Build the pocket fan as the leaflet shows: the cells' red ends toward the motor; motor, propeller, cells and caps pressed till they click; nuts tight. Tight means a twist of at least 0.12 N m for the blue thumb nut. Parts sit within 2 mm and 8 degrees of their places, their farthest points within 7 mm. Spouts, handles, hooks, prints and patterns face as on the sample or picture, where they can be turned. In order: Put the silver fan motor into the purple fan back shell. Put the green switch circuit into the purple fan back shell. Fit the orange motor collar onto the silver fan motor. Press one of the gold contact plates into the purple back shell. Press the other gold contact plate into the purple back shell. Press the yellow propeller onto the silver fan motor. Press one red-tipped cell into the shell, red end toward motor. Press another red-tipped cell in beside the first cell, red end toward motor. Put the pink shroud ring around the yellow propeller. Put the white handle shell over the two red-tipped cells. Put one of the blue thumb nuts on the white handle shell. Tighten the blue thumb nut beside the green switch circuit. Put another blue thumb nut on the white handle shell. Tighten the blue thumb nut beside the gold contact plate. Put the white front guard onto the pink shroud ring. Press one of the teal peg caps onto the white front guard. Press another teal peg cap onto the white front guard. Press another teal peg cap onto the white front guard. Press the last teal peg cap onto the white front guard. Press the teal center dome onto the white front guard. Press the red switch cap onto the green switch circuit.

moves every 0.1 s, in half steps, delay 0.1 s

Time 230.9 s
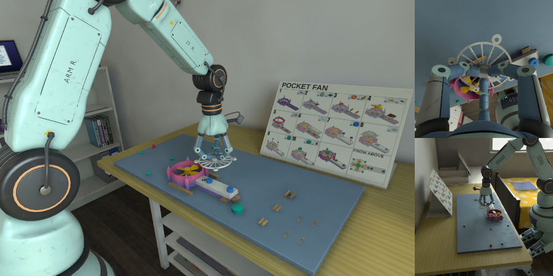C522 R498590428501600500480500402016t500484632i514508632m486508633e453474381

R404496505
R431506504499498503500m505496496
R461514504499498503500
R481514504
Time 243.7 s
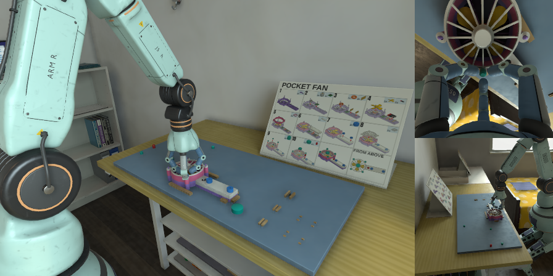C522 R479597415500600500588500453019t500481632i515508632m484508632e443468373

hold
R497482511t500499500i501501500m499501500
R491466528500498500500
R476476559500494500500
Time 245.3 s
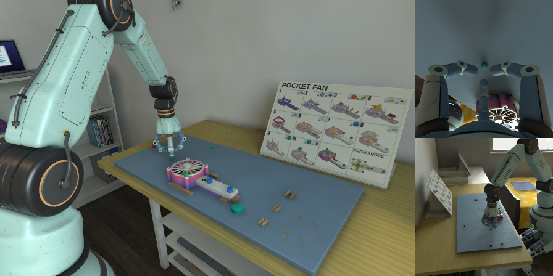C522 R461602466500600500595500468024t500480632i517510632m482510632e444483402

hold
hold
hold
hold
R503510501
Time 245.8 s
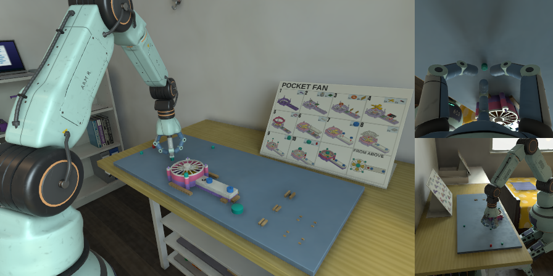C522 R461603466500600500595500468024t500480632i517510632m482510632e445483402

R504520500
R503520501
R500512500
R500508500
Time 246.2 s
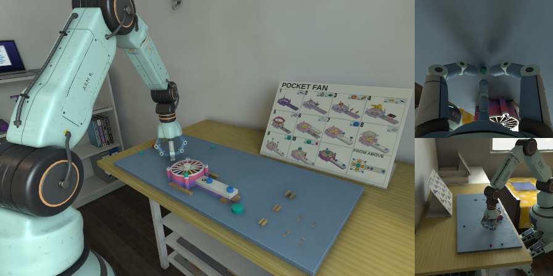C522 R461606466500600500595500468024t500480632i517510632m482510632e445485404

R500508500
hold
hold
hold
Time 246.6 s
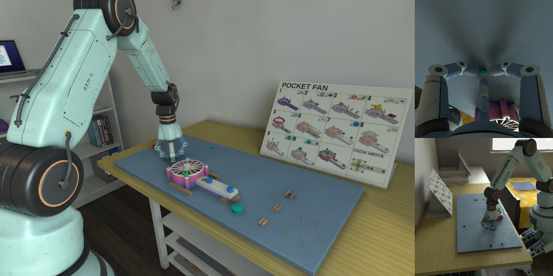C522 R461607466500600500595500468024t500480632i517510632m482510632e445486405

Rt500505500i496497500m504498500
hold
Rt500505500i496497500m504498500
Rt500504500i496498500m504498500
Rt500504500i496498500m504498500
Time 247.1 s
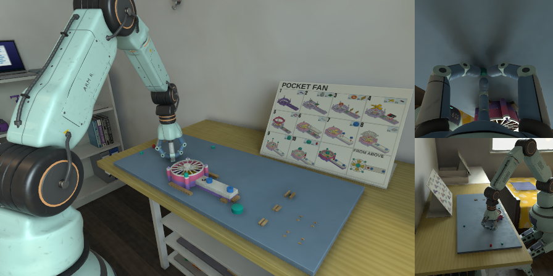C522 R461607466500600500595500468015t500485632i514508632m486508632e445486405

Rt500504500i496498500m504498500
Rt500504500i496498500m504498500
Rt500499500i499500500m500499500
Rt500501499i497498498m503498498
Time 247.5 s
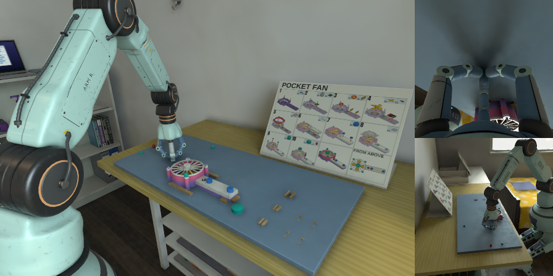C522 R461607466500600500595500468008t500489633i511506633m489506633e445485405

Rt500502497i495497496m505497496
Rt500503498m504498497
Rm505498496
Rt500504498
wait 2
R504476495500494500500
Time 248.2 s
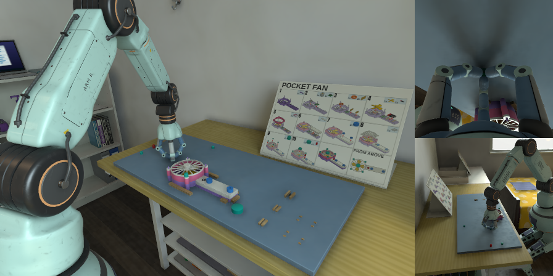C522 R461607466500600500595500468008t500488632i510506633m490506632e445486405

R512452489500484500500
R533444465500458500500
R555446442500432500500
R564460430500416500500
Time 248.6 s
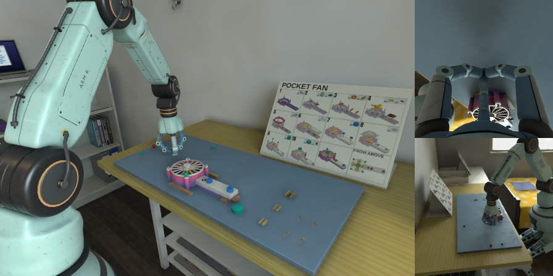C522 R465599462500600500599500484008t500488632i510506633m490506632e445481399

R569472427499406498500
R569482427499404498500
R569484427499406498500
R569490427499414498500
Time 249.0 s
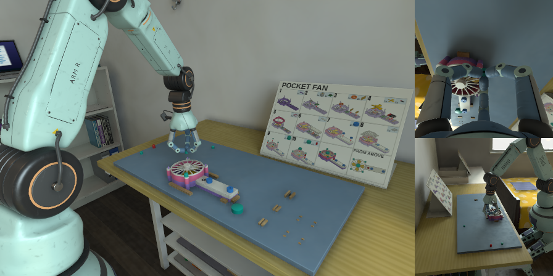C522 R479592446500600501588500548007t500488632i510506633m490506632e447475387

R563496433497428499500
R548504450497452499500
R527512471499474498500
R513516486
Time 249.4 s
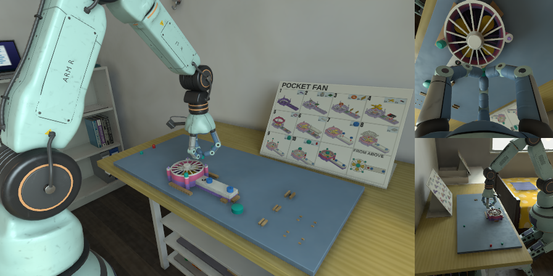C522 R492591432500600500551500586007t500488632i510506633m490506632e450473381

R504514495
hold
hold
hold
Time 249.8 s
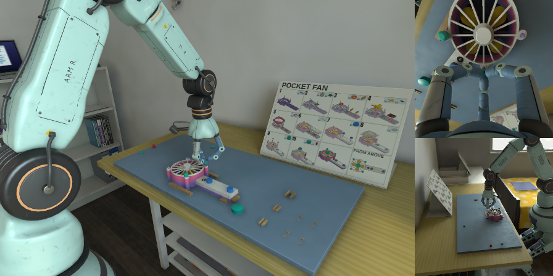C522 R493594430500600500547500588007t500488632i510506633m490506632e451473382

R500500500
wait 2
R500502500499500503500
R499504498500500504500
hold
R500504500
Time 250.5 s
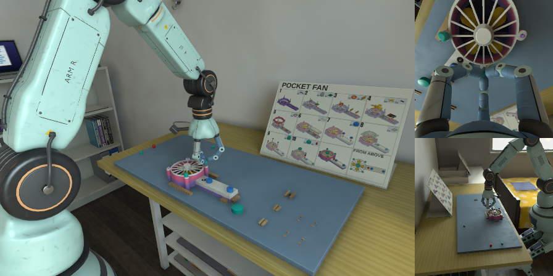C522 R493594430499600500547501588007t500488632i510506633m490506632e452474382

R500506500
R500506500
R500506500
R500506500
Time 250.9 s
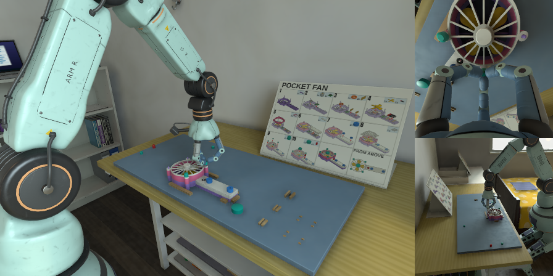C522 R493595430498600500547501588007t500488632i510506633m490506632e452474382

hold
hold
hold
R500506500t500508494i489493491m510494492
R500512500t500514489i482489483m518489484
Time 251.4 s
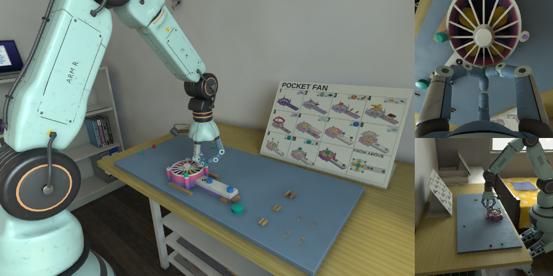C522 R493596430498600500547501588007t500488632i510506633m490506632e452474383

R500516500t500518485i477486477m523487478
R500522500
R500530500t500518486m523486477
R500534500
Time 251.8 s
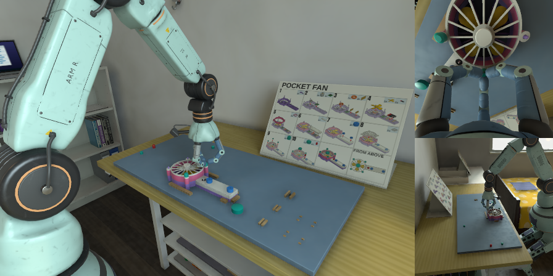C522 R493596430499600500547500588008t500489631i511506632m489506632e453474383

R500534500m523486478
R500530500
R500520500
R500510500
